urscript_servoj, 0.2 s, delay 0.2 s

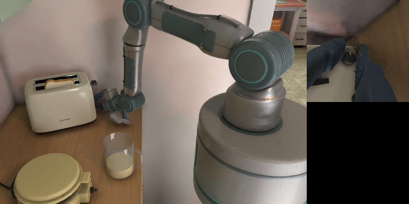R joints 19 76 98 -4 -60 -87, 709 -229 28, 87 -24 -43, -40 16 -90, 21. Torso joints 423. Camera 37 704 740, 33 -78 -53, -92 -39 0
servoj([0.3390, 1.3308, 1.7160, -0.0673, -1.0492, -1.5257])
rq_move(194)
set_torso([0.423])

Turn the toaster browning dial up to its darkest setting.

servoj([0.3554, 1.2684, 1.7213, -0.1480, -0.8512, -1.3982])
rq_move(216)
